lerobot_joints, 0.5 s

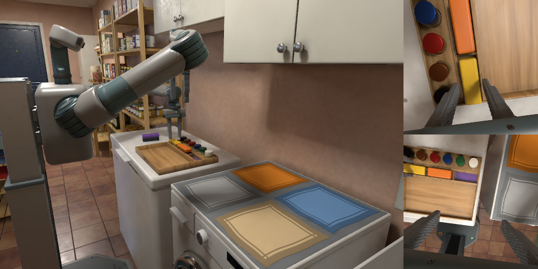R joints 123 28 -91 101 -58 98 -104, 513 -95 347, 0 0 -100, 0 -100 0, 128. L joints 96 38 -96 101 -86 86 -26, 613 194 80, 0 0 -100, -100 -1 0, 49. Torso joints 662. Base. Camera 11 -1176 505, 48 84 -27, 87 -50 0
{"right_j1.pos": 123.2, "right_j2.pos": 27.6, "right_j3.pos": -90.7, "right_j4.pos": 101.4, "right_j5.pos": -58.1, "right_j6.pos": 98.3, "right_j7.pos": -104.1, "right_grip.pos": 100, "left_j1.pos": 95.9, "left_j2.pos": 38.0, "left_j3.pos": -96.5, "left_j4.pos": 101.3, "left_j5.pos": -86.1, "left_j6.pos": 86.2, "left_j7.pos": -26.5, "left_grip.pos": 39, "t1.pos": 661.9, "forward.pos": 0.0, "left.pos": 0.0, "turn_left.pos": 0.0}

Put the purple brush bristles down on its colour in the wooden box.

{"right_j1.pos": 123.2, "right_j2.pos": 27.7, "right_j3.pos": -90.7, "right_j4.pos": 101.4, "right_j5.pos": -58.2, "right_j6.pos": 98.2, "right_j7.pos": -104.1, "right_grip.pos": 100, "left_j1.pos": 99.5, "left_j2.pos": 44.7, "left_j3.pos": -96.2, "left_j4.pos": 104.5, "left_j5.pos": -83.5, "left_j6.pos": 88.6, "left_j7.pos": -12.4, "left_grip.pos": 41, "t1.pos": 662.2, "forward.pos": 0.0, "left.pos": 0.1, "turn_left.pos": 0.0}
